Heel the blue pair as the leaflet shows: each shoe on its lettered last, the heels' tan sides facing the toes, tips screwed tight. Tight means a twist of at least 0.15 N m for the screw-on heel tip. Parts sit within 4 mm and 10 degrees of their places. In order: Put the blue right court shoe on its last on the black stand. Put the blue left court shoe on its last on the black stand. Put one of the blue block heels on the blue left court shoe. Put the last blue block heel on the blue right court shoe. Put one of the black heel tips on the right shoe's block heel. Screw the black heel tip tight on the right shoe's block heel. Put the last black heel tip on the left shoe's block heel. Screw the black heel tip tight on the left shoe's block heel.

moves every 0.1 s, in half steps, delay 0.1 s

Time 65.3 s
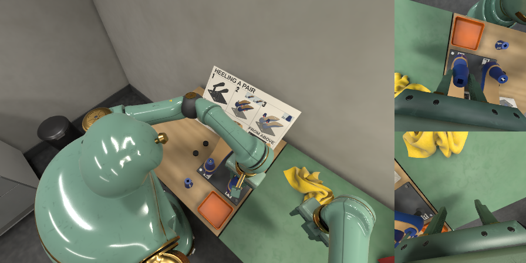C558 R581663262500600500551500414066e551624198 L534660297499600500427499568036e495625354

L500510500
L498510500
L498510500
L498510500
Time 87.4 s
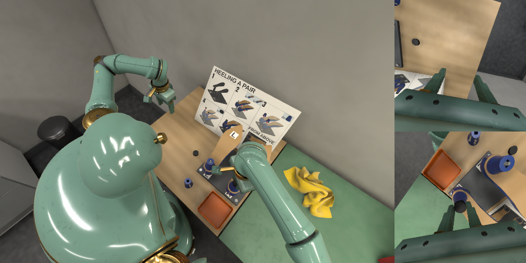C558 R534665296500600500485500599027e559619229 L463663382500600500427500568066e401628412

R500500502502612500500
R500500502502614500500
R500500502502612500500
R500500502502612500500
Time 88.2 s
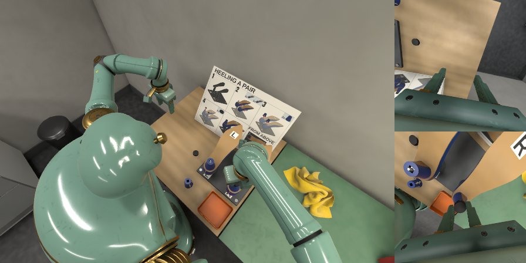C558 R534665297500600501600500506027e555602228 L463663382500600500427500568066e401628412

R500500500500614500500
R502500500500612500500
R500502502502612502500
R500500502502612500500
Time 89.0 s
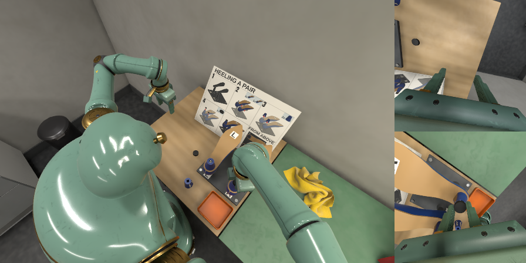C558 R534665297500600500507500400027e546584230 L463663382500600500427500568066e401628412

R502500500502588500514
R500500502500544498500
R500500500
hold
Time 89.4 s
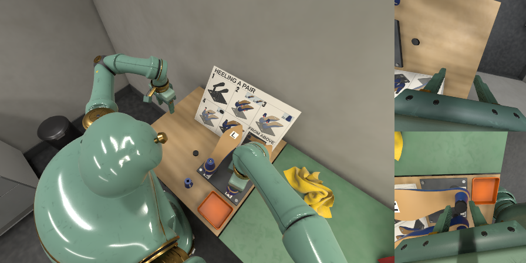C558 R534665297500600500448500415041e543580232 L463663382500600500427500568066e401628412

R498500498502474500500
R498500500500430500500
R500498500500398500500
R500500500500388500500
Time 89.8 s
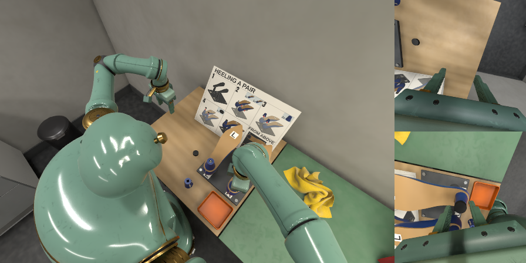C558 R534665297500600501478501402041e545583231 L463663382500600500427500568066e401628412

R500500500498386500500
R498500500498388500500
R498500500500388500500
R500500500500388500500
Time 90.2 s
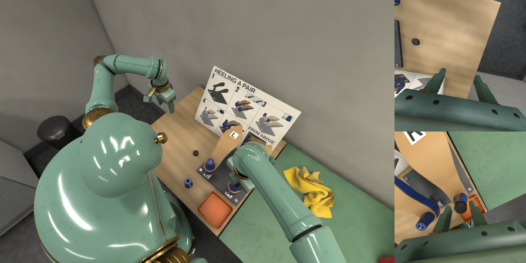C558 R534665297500600500558500419041e551592229 L463663382500600500427500568066e401628412

R500500500500388498500
R500500500498388498500
R498500500498388498500
R498500500498388500500
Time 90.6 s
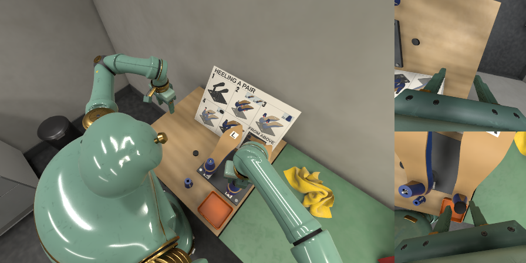C558 R534665297500600500599500488041e555601228 L463663382500600500427500568066e401628412

R498500500500388500500
R500500500500386500500
R500500500500386498500
R500500500498388498500
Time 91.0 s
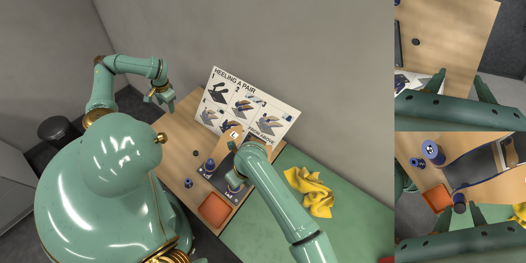C558 R534666297500600501575500566041e557609228 L463663382500600500427500568066e401628412

R498500500498388498500e509544508
R498500500498388500500
R500500498500388500500
R500500498500388498500
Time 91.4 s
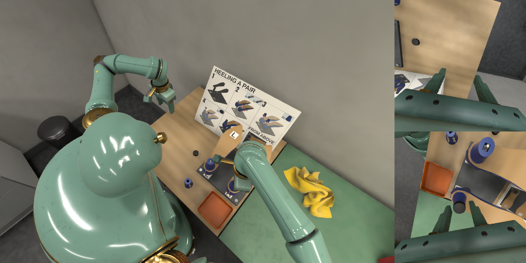C558 R534666297500600500502500600041e559618230 L463663382500600500427500568066e401628412

R498500500500388498500
R498500500498388498500
R500500500498388498500e501544513
R500500500498388500500
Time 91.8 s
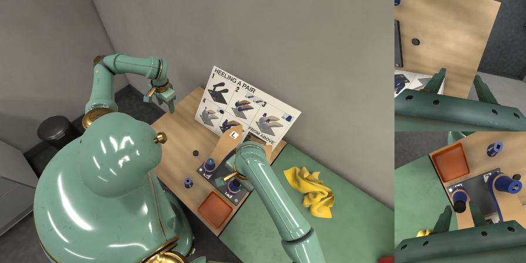C558 R534666297500600501436500577041e560626231 L463663382500600500427500568066e401628412

R498500500500412500500e499520506
R498500500500456500500
hold
hold
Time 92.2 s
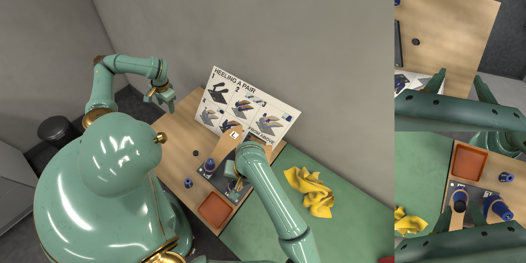C558 R534666297500600501403500525041e560631233 L463663382500600500427500568066e401628412

hold
R501498496
R499498494500500500460
hold
hold
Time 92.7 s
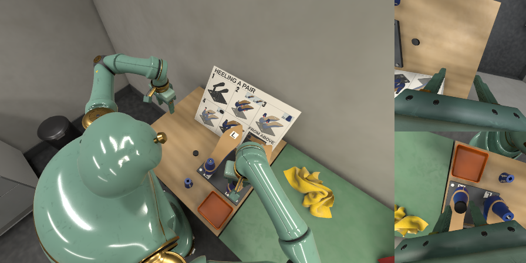C558 R534666296500600500403500526029e560631232 L463663382500600500427500568066e401628412

R500500500
R500500500500508500500
R500500500500546500500
R500500500500588500500
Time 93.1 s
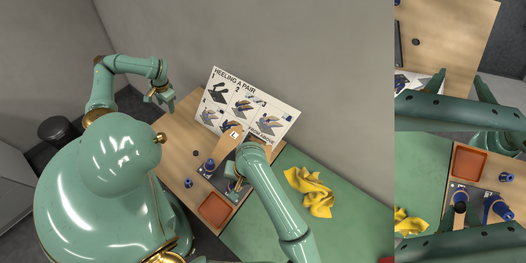C558 R534666296500600500404500528028e560631232 L463663382500600500427500568066e401628412

R500500500502608500500
R500500500502612500500
R500500500502612500500
R500500500500612500500e497466493
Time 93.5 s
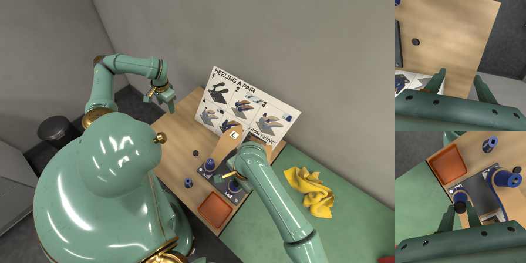C558 R534666297500600500446500584028e559623230 L463663382500600500427500568066e401628412

R500500500500614500500
R500500500502612500500
R500500500502612500500
R500500500502612500500
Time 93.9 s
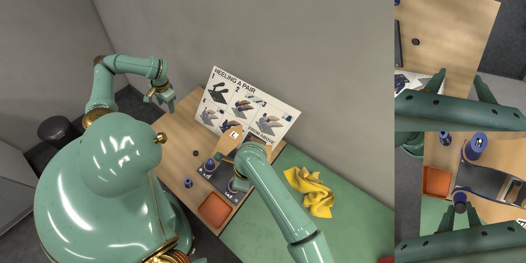C558 R534666297500600500526500596028e558614229 L463663382500600500427500568066e401628412

R500500500502612500500
R500500500502612500500
R502500500500612500500
R502500498500612500500
